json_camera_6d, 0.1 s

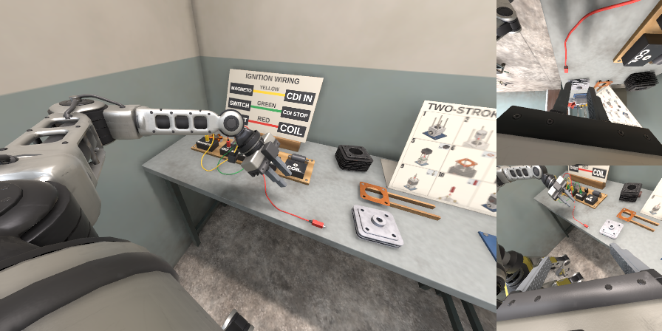R 321 125 61, -38 6 92, 89 -25 38, 110. L 100 34 463, 69 65 31, 46 -73 51, 30. Base. Head 35 40. Camera 446, 0 -76 -64
{"right": {"position": [0.321, 0.125, 0.061], "rotation": [-0.252, -0.967, -0.040, 0.892, -0.248, 0.378], "gripper": 0.110}, "left": {"position": [0.100, 0.034, 0.463], "rotation": [-0.558, 0.203, 0.805, 0.463, -0.728, 0.505], "gripper": 0.030}, "base": [0.000, 0.000, 0.000], "head": [0.606, 0.700]}

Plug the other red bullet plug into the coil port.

{"right": {"position": [0.321, 0.125, 0.061], "rotation": [-0.252, -0.967, -0.040, 0.892, -0.248, 0.378], "gripper": 0.110}, "left": {"position": [0.128, 0.076, 0.463], "rotation": [-0.612, 0.342, 0.713, 0.432, -0.610, 0.664], "gripper": 0.030}, "base": [0.000, 0.000, 0.000], "head": [0.606, 0.700]}
